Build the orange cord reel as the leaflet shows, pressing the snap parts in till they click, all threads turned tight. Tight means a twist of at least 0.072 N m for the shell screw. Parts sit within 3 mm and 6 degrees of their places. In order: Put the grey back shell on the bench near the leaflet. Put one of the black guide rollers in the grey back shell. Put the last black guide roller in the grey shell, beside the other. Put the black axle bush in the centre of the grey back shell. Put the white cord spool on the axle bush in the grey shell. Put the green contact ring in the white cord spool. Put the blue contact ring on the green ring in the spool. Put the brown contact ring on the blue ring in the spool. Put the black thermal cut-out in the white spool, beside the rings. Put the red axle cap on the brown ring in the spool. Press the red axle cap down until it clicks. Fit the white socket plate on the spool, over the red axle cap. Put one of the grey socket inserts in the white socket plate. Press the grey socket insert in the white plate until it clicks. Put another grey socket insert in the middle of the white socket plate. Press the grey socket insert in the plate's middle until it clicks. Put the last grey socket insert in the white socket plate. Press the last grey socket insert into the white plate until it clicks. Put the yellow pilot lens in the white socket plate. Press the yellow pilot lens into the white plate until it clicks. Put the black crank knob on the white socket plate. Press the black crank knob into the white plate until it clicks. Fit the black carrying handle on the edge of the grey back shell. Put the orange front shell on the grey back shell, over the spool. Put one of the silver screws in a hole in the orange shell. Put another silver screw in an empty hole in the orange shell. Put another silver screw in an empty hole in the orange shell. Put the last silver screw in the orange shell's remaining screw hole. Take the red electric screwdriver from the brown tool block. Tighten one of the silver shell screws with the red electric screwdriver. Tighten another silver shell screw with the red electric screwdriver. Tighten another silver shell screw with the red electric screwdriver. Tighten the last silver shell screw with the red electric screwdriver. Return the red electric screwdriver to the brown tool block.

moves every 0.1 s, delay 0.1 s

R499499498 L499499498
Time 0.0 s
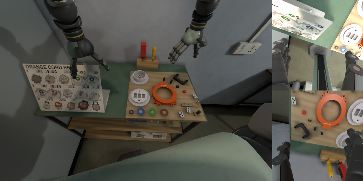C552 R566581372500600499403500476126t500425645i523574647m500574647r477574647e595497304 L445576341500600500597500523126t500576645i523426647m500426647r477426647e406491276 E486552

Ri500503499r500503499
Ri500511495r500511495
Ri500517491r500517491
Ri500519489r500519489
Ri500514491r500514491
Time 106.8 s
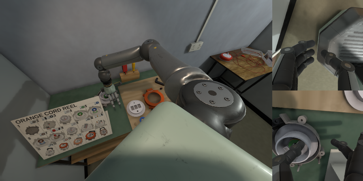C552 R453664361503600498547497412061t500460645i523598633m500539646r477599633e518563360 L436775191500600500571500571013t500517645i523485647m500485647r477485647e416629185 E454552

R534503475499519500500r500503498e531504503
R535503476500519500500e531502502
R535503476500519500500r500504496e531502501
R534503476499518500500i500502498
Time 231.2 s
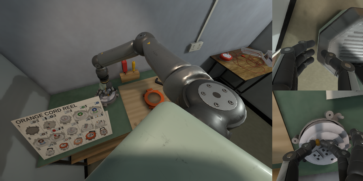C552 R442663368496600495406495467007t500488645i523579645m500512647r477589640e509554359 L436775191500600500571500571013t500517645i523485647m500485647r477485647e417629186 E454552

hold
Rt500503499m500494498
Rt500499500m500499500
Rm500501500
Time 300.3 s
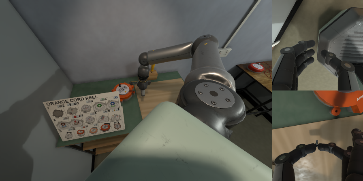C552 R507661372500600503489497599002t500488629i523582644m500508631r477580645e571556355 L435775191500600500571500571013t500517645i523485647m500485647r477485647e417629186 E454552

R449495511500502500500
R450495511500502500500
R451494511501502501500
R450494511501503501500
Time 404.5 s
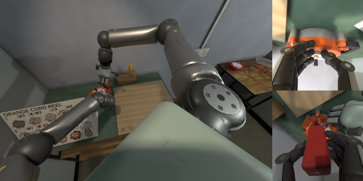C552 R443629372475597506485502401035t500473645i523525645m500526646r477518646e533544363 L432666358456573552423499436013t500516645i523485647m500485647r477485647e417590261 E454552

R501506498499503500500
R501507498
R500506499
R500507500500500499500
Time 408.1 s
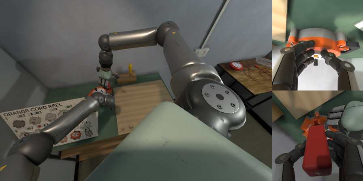C552 R443633372475597506482502402035t500473644i523525645m500527646r477519646e532546363 L432667359456573552423499436013t500516645i523485647m500485647r477485647e417590261 E454552

hold
R502507499
hold
Lt500505502
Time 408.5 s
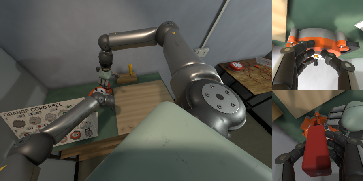C552 R443633372475597506484502401035t500473644i523524645m500527646r477519646e532546363 L432667359456573552423499436013t500517645i523486646m500485647r477485647e417590261 E454552

hold
Li500499500
hold
Lt500507502i500497500m500498500r500498500
R502506499500498499500 Lt500511502i500493500m500494500r500494500
R502505499500494499500 Lt500516501i500488500m500491500r500491500
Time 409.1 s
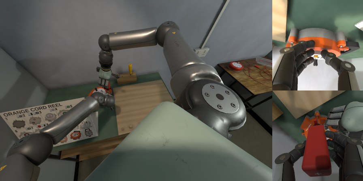C552 R443633372475597506485502401035t500473644i523524645m500527646r477519646e532546363 L432667359456573552423499437014t500517644i523484646m500485647r477485647e417590261 E454552

R502504499499493499500 Lt500519501m500491500r500491500
R501503499499494500500 L499510497t500519502i500494500r500494500
R501500499500497500500 Lt500519502i500499500
R501496499 L498508495t500518503m500496501
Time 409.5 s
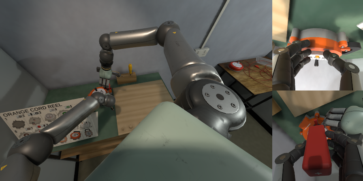C552 R443633372474597502495501400035t500473644i523525645m500527646r477518646e533546363 L433667359457573553423500437027t500522643i523474646m500477646r477476647e417589261 E454552

R500489501 L497503495t500517503m500496501
R501482505500503500500 L496497495t500511503m500498500
R505481511500509500500 L498488496t500496500i500502499m500503499r500503499
R509484518501515500500 L502479495t500482496i500506499m500508498r500507498
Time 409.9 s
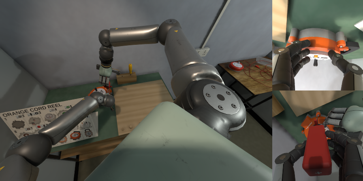C552 R444628373475597503492501400035t500473644i523525645m500527646r477518646e534544362 L432666357457574552423500437043t500535645i523475646m500474647r477475647e416589259 E454552

R512487522501518500500 L508479490t500470491i500512497m500513497r500513497
R512490523500519500500 L512484485t500501501i500499501m500498501r500498501
R511493523500518500500 L513490482500500500500t500505502
R511494524500518499500 L514493480t500512504e502508496
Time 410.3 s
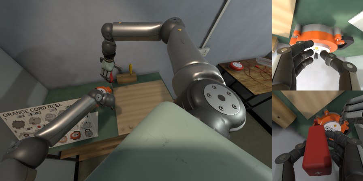C552 R449624384477597510465501406035t500473644i523525645m500527646r477518646e537543362 L436658353458574552423500437019t500518642i523481645m500481645r477481645e414591257 E454552

R510494524500518499500 L515495480
R510494524501519500500 L516496480i500498500r500498500
R511494523501519500500e495498500 L516497480
R512494524501519500500e493497500 L516497480
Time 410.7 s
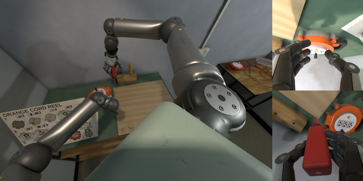C552 R454622395481597516440502420035t500473644i523525645m500527646r477518646e537542362 L443656344458574552422500437033t500526645i523476647m500476647r477475647e415596254 E454552

R511494524501518500500e492497500 L513497483e511520490
R511494523500518500500 L509497486e510521489
R510493524500518500500i500478492m500479494 L505498491e506512494
R510494524501518500500e486495499 Le502502499
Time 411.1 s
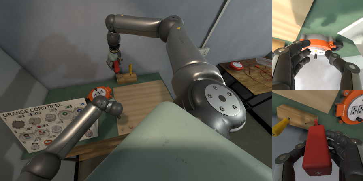C552 R459620407487597521420502440035t500473644i523525645m500527646r477518646e535541362 L448655338458574552422500437033t500526645i523475647m500476647r477475647e419605249 E454552

R511495524501519499500e484491498
R510495523500518500500e482488497
R510498523501518500500
R510503521501518499500
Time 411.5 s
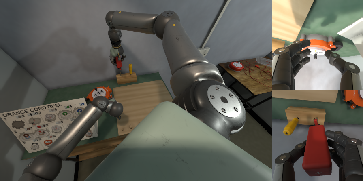C552 R463619419493597524407502465035t500473644i523525645m500527646r477518646e530537361 L448655338458574552422500437033t500526645i523475647m500476647r477475647e420607248 E454552

R506509511500515500500
R502512503501511500500
R501508498501506500500
hold
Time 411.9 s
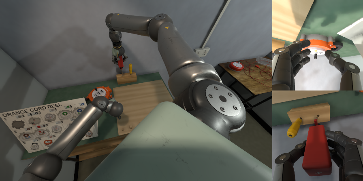C552 R465624424499597526401503484035t500473644i523525645m500527646r477518646e524539360 L448655338458574552422500437033t500526645i523475647m500476647r477475647e420607248 E454552

hold
hold
Rt500531488
hold
R501497497 L501499498
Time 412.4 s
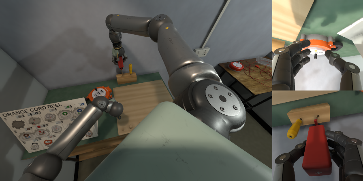C552 R465624424499597526401503485035t500473645i523525645m500527646r477518646e524540361 L448655338458574552422500437033t500526645i523475647m500476647r477475647e420607248 E454552

L501498497
hold
hold
hold
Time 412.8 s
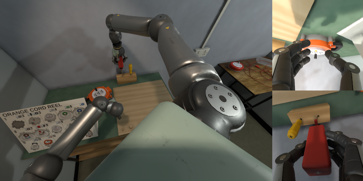C552 R466623423499597526401503485035t500473645i523525645m500527646r477518646e524540361 L448655338458574552422500437033t500526645i523475647m500476647r477475647e421607248 E454552

R498500498
R496502499500499500500
R497504499
R498507498499499500500
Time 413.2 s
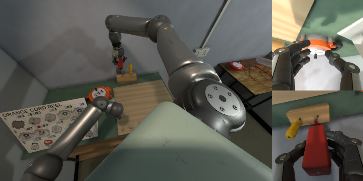C552 R465625424499597525401503484035t500473645i523525645m500527646r477518646e523540361 L448655338458574552422500437033t500526645i523475647m500476647r477475647e421607248 E454552

R500510498
R500512498
R501515498
R500515498
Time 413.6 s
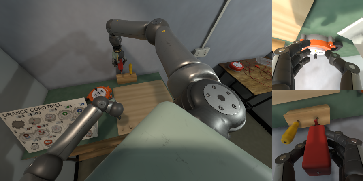C552 R464631424498597524401503483035t500473645i523525645m500527646r477518646e522543361 L448655338458574552422500437033t500526645i523475647m500476647r477475647e421607248 E454552

R501515497
R500512497
R501510498
R501508498
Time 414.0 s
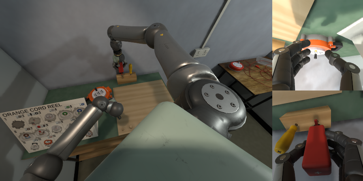C552 R464638423498597524401503483035t500473645i523525645m500527646r477518646e521547361 L448655338458574552422500437033t500526645i523475647m500476647r477475647e421607248 E454552

R501506498
R500503497
R500500497
hold
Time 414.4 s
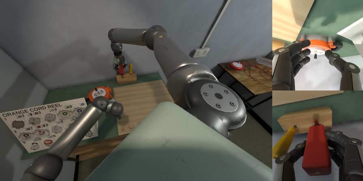C552 R464641423498597524401502483035t500473645i523525645m500527646r477518646e521549361 L448655338458574552422500437033t500526645i523475647m500476647r477475647e421607248 E454552

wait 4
R501497498
hold
hold
hold
R500498498t500517495i500488497m500489498r500496499
Rt500500501i500499500m500499500r500499500
Rt500499500i500501500m500501500r500501500
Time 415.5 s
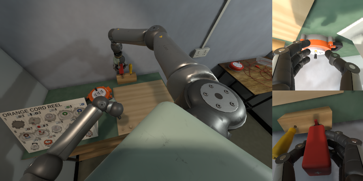C552 R464641424498597524401502483036t500473645i523525645m500527646r477518646e521549361 L448655338458574552422500437033t500526645i523475647m500476647r477475647e421607248 E454552

hold
Rt500500499i500501500m500501500r500501500
Ri500501500r500502500
Rt500496500i500505500m500504500r500506500
Rt500491499i500510500m500509500r500516500
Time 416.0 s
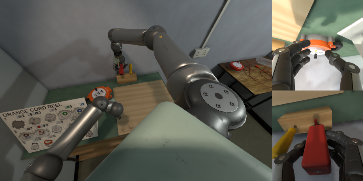C552 R464641424498597524401502483041t500471645i523527646m500529646r477520646e521549361 L448655338458574552422500437033t500526645i523475647m500476647r477475647e421607248 E454552

Rt500489500i500512501m500514500r500522500
Rt500492500i500508501m500509500r500516500
Rm500503500r500507500
Rm500498500
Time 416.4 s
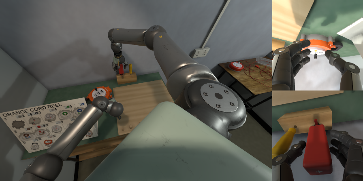C552 R464641424498597524401502483060t500462645i523538647m500540646r477538646e521549361 L448655338458574552422500437033t500526645i523475647m500476647r477475647e421607248 E454552

Rr500499500
hold
Rr500499500
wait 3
R501498495
R503497489
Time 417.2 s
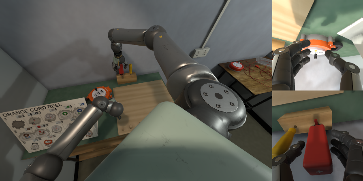C552 R464641424498597524401502483060t500460645i523538647m500539646r477538646e521549361 L448655338458574552422500437033t500526645i523475647m500476647r477475647e421607248 E454552

R504495483
R506494476e517493502
R507492470
R508491464
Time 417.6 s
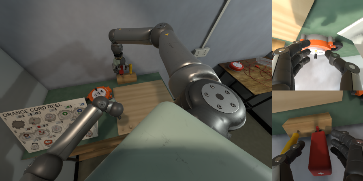C552 R466639416498597525401502483060t500460645i523538647m500538646r477538646e527547362 L448655338458574552422500437033t500526645i523475647m500476647r477475647e421607248 E454552

R508491463
R507492467
R506493472
R505495479
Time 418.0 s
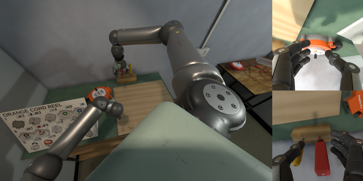C552 R469636401498597525401502483060t500460645i523538647m500538646r477538646e537545362 L448655338458574552422500437033t500526645i523475647m500476647r477475647e420607248 E454552

R503496486
hold
hold
hold
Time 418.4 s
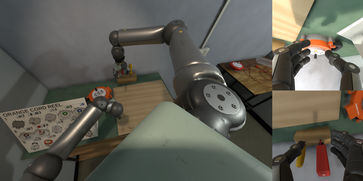C552 R471635397498597525401502483060t500460645i523538647m500538646r477538646e540545362 L448655338458574552422500437033t500526645i523475647m500476647r477475647e420607248 E454552

hold
R500499498
hold
R499499499
hold
R500499498
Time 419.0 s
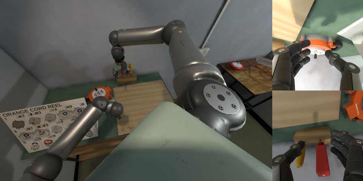C552 R470635397498597525401502483060t500460645i523538647m500538646r477538646e540545362 L448655338458574552422500437033t500526645i523475647m500476647r477475647e420607248 E454552

hold
hold
hold
hold
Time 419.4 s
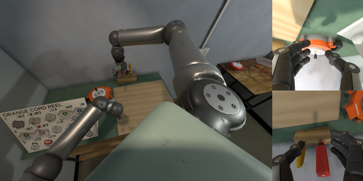C552 R470635397498597525401502483060t500460645i523538647m500538646r477538646e540545362 L448655338458574552422500437033t500526645i523475647m500476647r477475647e420607248 E454552

R500499499
hold
hold
hold
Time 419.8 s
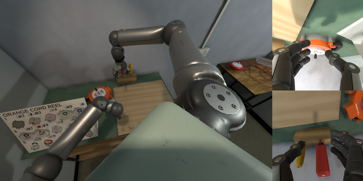C552 R470635397498597525401502483060t500460645i523538647m500538646r477538646e540545362 L448655338458574552422500437033t500526645i523475647m500476647r477475647e420607248 E454552

done
